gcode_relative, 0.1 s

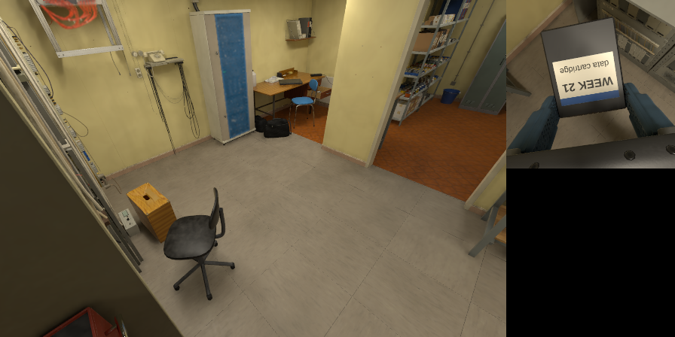R 588 -82 598, 53 -30 -79, -49 -87 0, 79. Base. Camera -1164 -1652 1330, 70 -40 -59, -53 -85 -5

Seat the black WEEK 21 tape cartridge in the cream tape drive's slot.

G91 G1 X0.0 Y0.0 Z0.0 A0.0 B0.0 C0.0 S69.4
M100 (base) 30.9 1.0 -0.3
